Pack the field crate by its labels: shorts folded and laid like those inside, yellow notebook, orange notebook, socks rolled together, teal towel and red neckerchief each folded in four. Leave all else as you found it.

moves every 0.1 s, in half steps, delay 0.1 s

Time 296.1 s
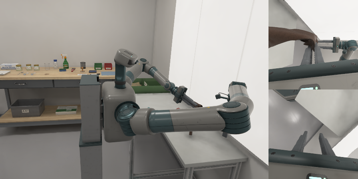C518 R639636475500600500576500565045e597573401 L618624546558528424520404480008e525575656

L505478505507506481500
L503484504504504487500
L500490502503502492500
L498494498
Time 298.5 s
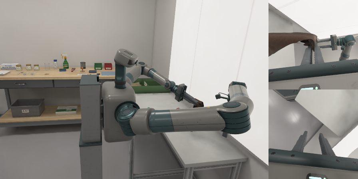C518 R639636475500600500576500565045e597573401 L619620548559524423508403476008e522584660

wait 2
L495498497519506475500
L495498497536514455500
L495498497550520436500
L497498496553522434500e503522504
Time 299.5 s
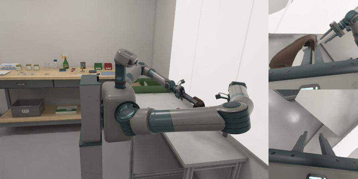C518 R639636475500600500576500565045e597573401 L619620548559525423458428445008e522585660

L497498496553522430500
L497498496553522432500
L498498498555522432500
L496498499555522432500
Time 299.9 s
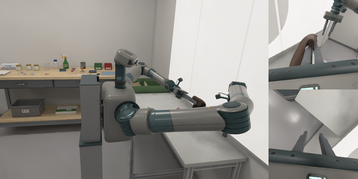C518 R639636475500600500576500565045e597573401 L619620548559524423429470436007e522584660

L496498499555522430500
L497498496555522430500
L498498498555522430500
L498498498553522432500
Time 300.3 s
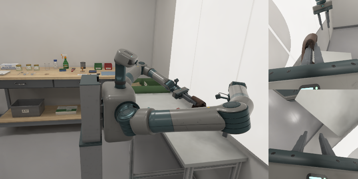C518 R639636475500600500576500565045e597573401 L619620547559524423419520445007e522584660

L498498498553522432500
L498498498553520430500
L498498498555520430500
L498500498555522430500
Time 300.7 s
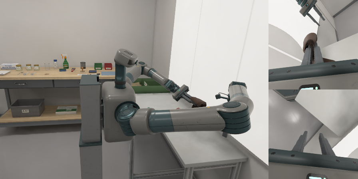C518 R639636475500600500576500565045e597573401 L619620547559524423431565468007e522584660

L498498500555522432500
L498498500555522432500
L498498498553522432500
L498498498551520434500
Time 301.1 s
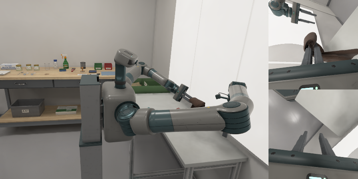C518 R639636475500600500576500565045e597573401 L619620547559524423461592500007e522584660

L498498498536514453500
L498498498520508473500
hold
hold
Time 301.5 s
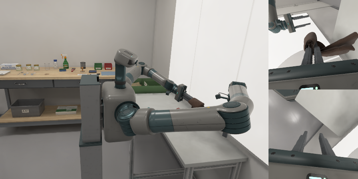C518 R639636475500600500576500565045e597573401 L619620547559524423491597524007e522584660

hold
hold
hold
L498498500
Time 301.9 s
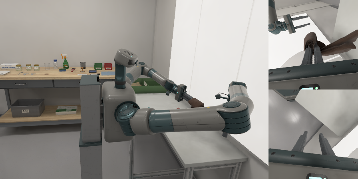C518 R639636475500600500576500565045e597573401 L619620547559524423492597525007e522584660

L500498502
hold
hold
hold
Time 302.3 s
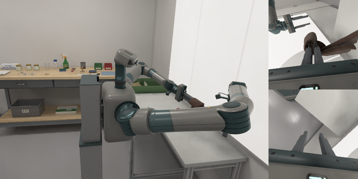C518 R639636475500600500576500565045e597573401 L619620548559524423492597524007e522584660

hold
hold
hold
hold
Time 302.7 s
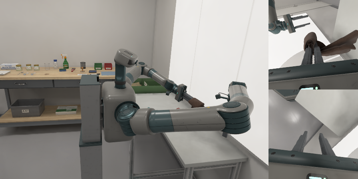C518 R639636475500600500576500565045e597573401 L619620548559524423492597524007e522584660

hold
hold
hold
hold
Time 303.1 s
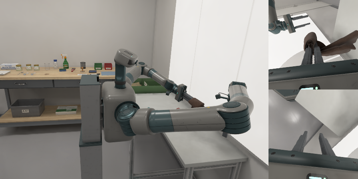C518 R639636475500600500576500565045e597573401 L619620548559524423492597524007e522584660

hold
hold
hold
hold
